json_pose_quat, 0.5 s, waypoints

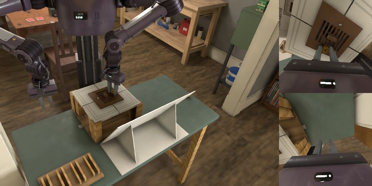R 394 -231 162, 0 1 -100, 15 -99 -1, 23. L 339 84 155, 0 0 -100, -72 -70 0, 25. Base. Camera 1190 -80 846, -73 27 -62, 28 96 8
{"right": {"position": [0.394, -0.231, 0.162], "rotation": [0.003, -0.997, -0.077, 0.002], "gripper": 0.023}, "left": {"position": [0.339, 0.084, 0.155], "rotation": [0.001, -0.921, 0.389, -0.002], "gripper": 0.025}, "base": [0.000, 0.000, 0.000]}

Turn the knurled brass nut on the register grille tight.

{"right": {"position": [0.394, -0.230, 0.162], "rotation": [0.002, -0.997, -0.077, 0.001]}, "left": {"position": [0.338, 0.084, 0.156], "rotation": [0.000, -0.810, 0.587, 0.002], "gripper": 0.015}}
